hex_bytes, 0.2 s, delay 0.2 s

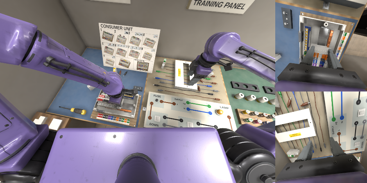R 298 430 291, 1 100 -1, -20 -1 -98, 57. L -101 519 189, 0 100 0, -19 0 -98, 44. Base. Head 0 64. Camera 619, 0 90 44, 100 0 0

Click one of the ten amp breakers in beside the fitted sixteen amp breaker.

8008008008008008006527FF7F4836800800800A3C800800800800800
